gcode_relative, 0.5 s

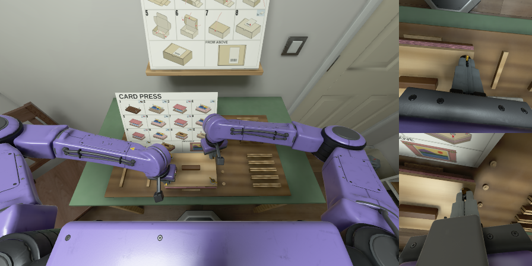R 403 -56 90, 0 0 -100, 35 -94 0, 5. L 290 132 91, 0 1 -100, 8 100 1, 3. Base. Head 0 57. Camera 120 0 704, 54 0 -84, 0 -100 0

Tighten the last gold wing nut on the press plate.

T1 G91 G1 X0.0 Y0.0 Z0.0 A0.0 B0.0 C-0.2 S34.4
T2 G91 G1 X-1.0 Y-0.8 Z0.0 A-0.5 B0.0 C-9.0 S0.3
